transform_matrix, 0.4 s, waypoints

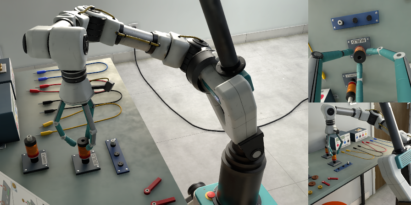R 586 70 82, 0 0 -100, 63 78 0, 36, tips 0 -24 199, 21 13 199, -21 12 199. Camera 668 879 766, -27 -77 -57, -94 33 0
matrix: -0.777 0.630 0.002 0.586 0.630 0.777 0.003 0.070 0.000 0.003 -1.000 0.082; gripper: 0.036; thumb: 0.000 -0.024 0.199; index: 0.021 0.013 0.199; middle: -0.021 0.012 0.199

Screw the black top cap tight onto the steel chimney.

matrix: -0.801 0.599 0.000 0.586 0.599 0.801 0.002 0.070 0.001 0.002 -1.000 0.082; gripper: 0.027; thumb: 0.000 -0.019 0.199; index: 0.017 0.010 0.199; middle: -0.017 0.010 0.199
